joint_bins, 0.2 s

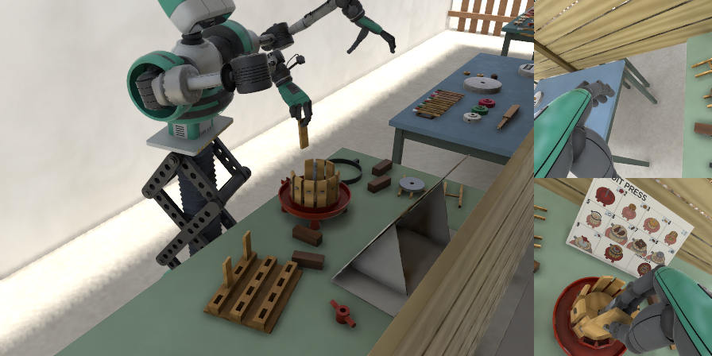R joints 107 1 -98 111 71 -103 139, 347 93 1057, 7 7 -100, 87 -49 2, 5, tips 15 35 124, 23 55 125, 7 55 125, -10 42 56, -22 42 51. L joints 56 75 -23 101 64 -92 33, 484 456 1194, -1 0 -100, -94 -34 1, 96, tips 15 32 111, 21 -125 111, 4 -125 113, -12 -126 108, -30 -122 88. Torso joints 323. Base. Camera 809 -1244 1695, -35 78 -52, 92 39 -3

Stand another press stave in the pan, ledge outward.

128 128 128 127 128 128 127 0 128 128 128 128 128 128 128 128 128 128 128 128 128 128 128 128 128 128 127 128 128 127 255 128 128 128 128 128 128 128 128 128 128 128 128 128 128 128 128 119 103 137
